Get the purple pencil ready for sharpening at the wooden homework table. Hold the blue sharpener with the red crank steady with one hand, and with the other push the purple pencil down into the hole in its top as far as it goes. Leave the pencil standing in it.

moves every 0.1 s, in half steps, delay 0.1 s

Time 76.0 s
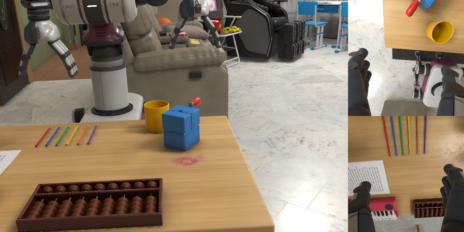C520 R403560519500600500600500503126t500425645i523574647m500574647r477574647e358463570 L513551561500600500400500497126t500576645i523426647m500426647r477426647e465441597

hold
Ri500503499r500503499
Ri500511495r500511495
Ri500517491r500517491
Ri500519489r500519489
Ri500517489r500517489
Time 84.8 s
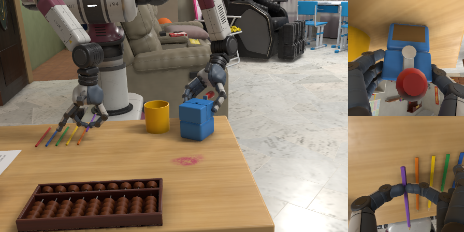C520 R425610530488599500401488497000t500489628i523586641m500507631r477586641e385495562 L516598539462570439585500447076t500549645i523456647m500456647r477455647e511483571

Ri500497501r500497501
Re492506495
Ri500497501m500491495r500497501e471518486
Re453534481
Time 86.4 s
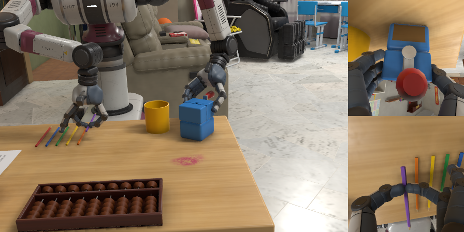C520 R425610530488599500401488497000t500489628i523578645m500507631r477578645e359536559 L516598539462570439585500447076t500549645i523456647m500456647r477455647e510483570

R502498501498496499500e506564528
R509492501497490498500
R519480500493482493500t500506496m500492496
R532466502489470488500
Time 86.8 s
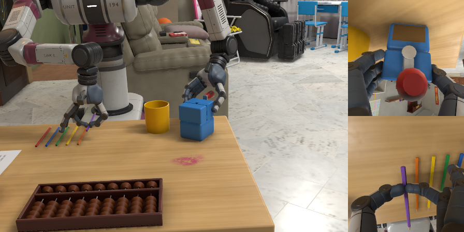C520 R425609530489599499401489494000t500489628i523578645m500507631r477578645e359549564 L516598539462570439585500447076t500549645i523456647m500456647r477455647e510483570

R544454502485456483500
R554440502483446479500
R560434503482440476500e485478490
R563432503480438475500e486482493
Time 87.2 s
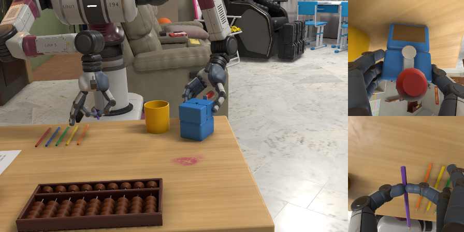C520 R434599530503599487406498465000t500489628i523578645m500507631r477578645e357544562 L516598539462570439585500447076t500549645i523456647m500456647r477455647e511483571

R561432502479438474500e487482494
R559430501479438474500e487482494
R561432502480438475500e492484495
R562434500482440474500e496486495
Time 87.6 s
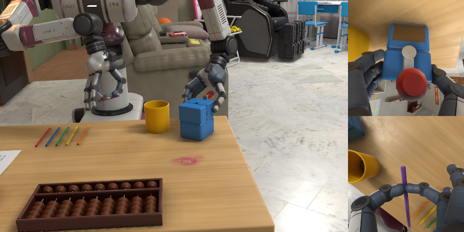C520 R448584530529593479433505426000t500489628i523578645m500507631r477578645e354540561 L516598539462570439585500447076t500549645i523456647m500456647r477455647e511483571

R565434500479446470500e499492497
R569440500478456464500e501508503
R577448500476470456500e503526509
R584454500479486445500e507548519
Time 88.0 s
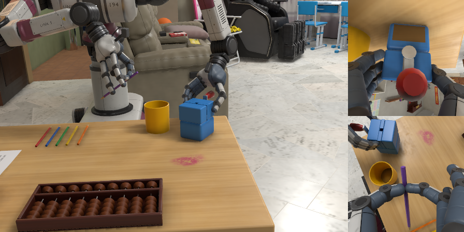C520 R463570530556581482468502405000t500489628i523578645m500507631r477578645e355538560 L516598539462570439585500447076t500549645i523456647m500456647r477455647e510483570

R590458502480498436500e515568529
R593462504480504432500e528582538
R593462504482506433500e545588549
R593468504482506436500e566590560
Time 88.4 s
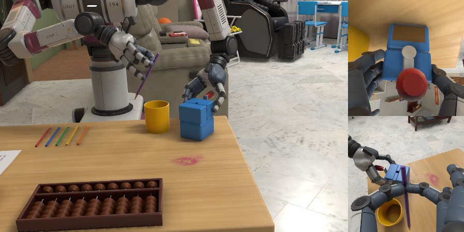C520 R483560530585546476473499404000t500489628i523578645m500507631r477578645e358550565 L516598539462570439585500447076t500549645i523456647m500456647r477455647e511483571

R589476503485506442500e578574560
R580488502490506457500
R568500502493504471500
R554510502495502485500
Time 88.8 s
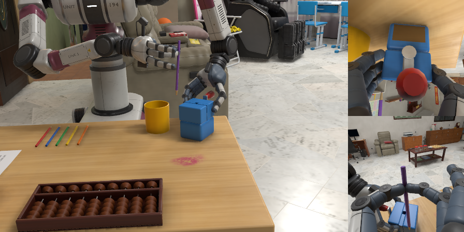C520 R502553531595507470470500405000t500489628i523578645m500507631r477578645e373564576 L516598539462570439585500447076t500549645i523456647m500456647r477456647e510483570

R540516500
R528510501
R516506501
R507506500
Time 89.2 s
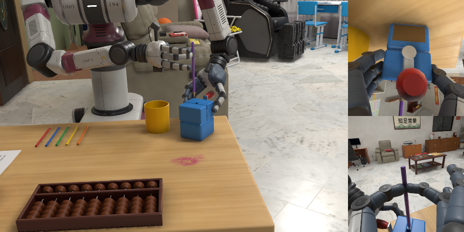C520 R511555531595500469469500405000t500489628i523578645m500507631r477578645e382563578 L516598539462570439585500447076t500549645i523456647m500456647r477456647e510483571

hold
R500500500
hold
R500502500
R500506500
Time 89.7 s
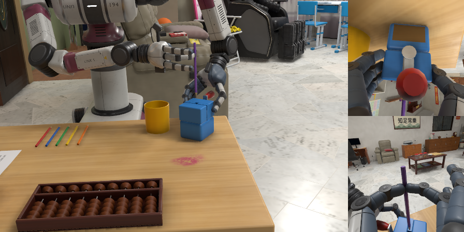C520 R512555531595500469469500405000t500489628i523578645m500507631r477578645e383563578 L516598539462570439585500447076t500549645i523456647m500456647r477456647e511483571

R502510501t500507495m500493497
R502518501
R502524501
R500530500
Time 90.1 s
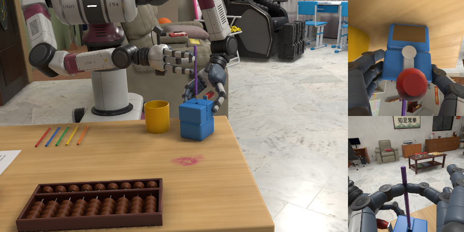C520 R512558531595500469469500405000t500489628i523578645m500507631r477578645e383563578 L516598539462570439585500447076t500549645i523456647m500456647r477456647e511483571

R500532500
R500536500
R500538500
R500540500
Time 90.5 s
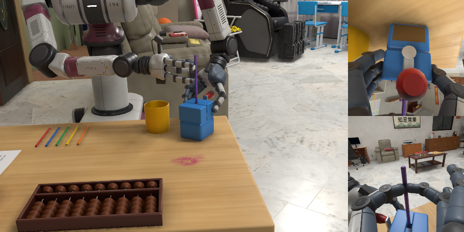C520 R512565531595500469469500405000t500489628i523578645m500507631r477578645e383564579 L516598539462570439585500447076t500549645i523456647m500456647r477456647e510483571

R500536500
R500528500
R500520500
R500512500
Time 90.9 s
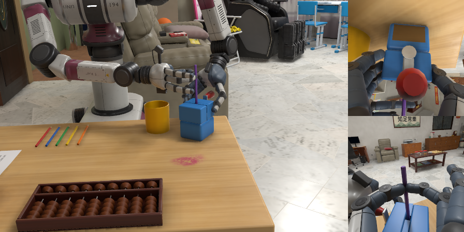C520 R512572531595500469469500405000t500489628i523578645m500507631r477578645e383564579 L516598539462570439585500447076t500549645i523456647m500456647r477456647e510483570

R500510500
hold
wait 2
Rt500504497m500495498 Lt500493500i500504500m500504500r500504500
Rt500501499m500499499 L500500500t500498500i500501500m500501500r500501500
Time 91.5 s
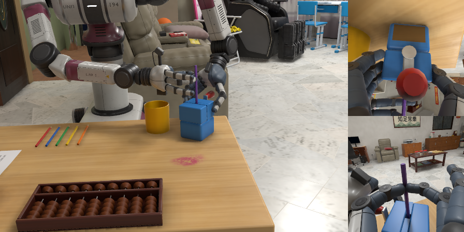C520 R512574531595500469469500405000t500489628i523578645m500507631r477578645e384563579 L516598539462570439585500447076t500549645i523456647m500456647r477456647e511483571

Rt500499500m500501500 Lt500501500i500499500m500499500r500499500
R500500500t500497500m500503500 Lt500502500i500497500m500497500r500497500
Rt500496500m500504500 Lt500503500i500496500m500496500r500496500
R497498501t500494500i500503499m500507500r500503499 L502500501t500505500i500494500m500494500r500494500
R485498505t500487502i500513493m500514500r500513493 L504496505t500513500i500486500m500486500r500486500
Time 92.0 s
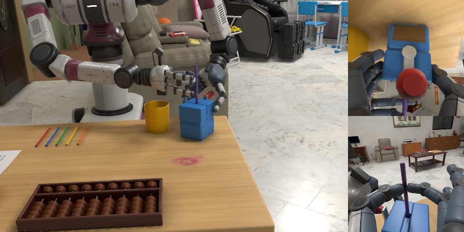C520 R512574531595500469469500405005t500487628i523578645m500509631r477578645e384564579 L516598539462570439585500447080t500551645i523453647m500453647r477453647e511483571

R473496509t500489501i500517491m500513500r500517491 L508488513t500514500i500485500m500485500r500486500
R457488515501500498500t500491500i500516490r500516490 L517476525t500511500
R442476519i500513491r500513491 L524466537
R432464523t500498500i500508493r500508493e432538520 L528456545t500502500e510464521
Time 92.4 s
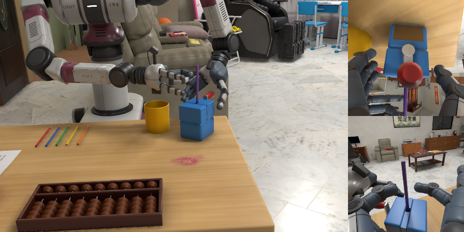C520 R508573532595500469469500405026t500478629i523591638m500521631r477591638e378568581 L517596541462570439585500447104t500562645i523440647m500440647r477440647e512480572

R432456523i500506495r500506495 L530448549t500500499r500499500e508458524
R446462517 L533444552e510456528
R465472513i500502498r500502498 L532444550e509456530
R482490505e485506505 L524458537e506470520
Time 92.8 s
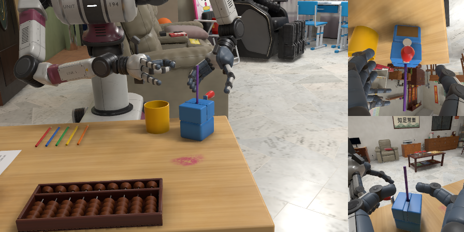C520 R493564537595500469469500405032t500475629i523602630m500524631r477602630e365575585 L524584552462570439585500447110t500564645i523437647m500437647r477438647e514471578

L516472523
L510490511t500500501
R501498498 L503496502
hold
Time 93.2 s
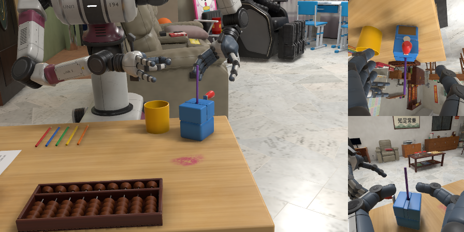C520 R491563538595500469469500405032t500474629i523602629m500524631r477602629e363576586 L528578558462570439585500447110t500565644i523437647m500437647r477437647e515467581

hold
hold
hold
hold
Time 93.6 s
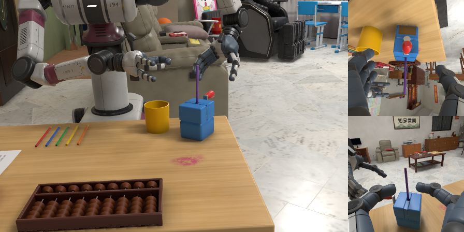C520 R491563538595500469469500405032t500474629i523602629m500524631r477602629e363576586 L528578558462570439585500447110t500565645i523437647m500437647r477437647e515467581

hold
hold
hold
hold
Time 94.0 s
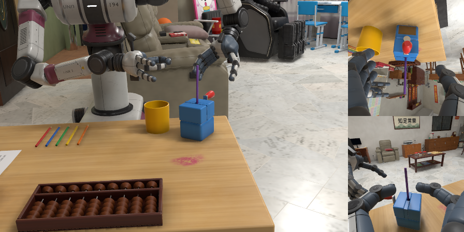C520 R491563538595500469469500405032t500474629i523602629m500524631r477602629e363576586 L528578558462570439585500447110t500565645i523437647m500437647r477437647e515467581

hold
hold
hold
hold
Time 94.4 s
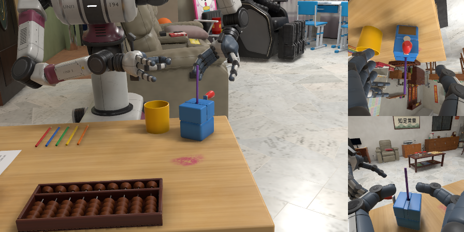C520 R491563538595500469469500405032t500474629i523602629m500524631r477602629e363576586 L528578558462570439585500447110t500565645i523437647m500437647r477437647e515467581

done
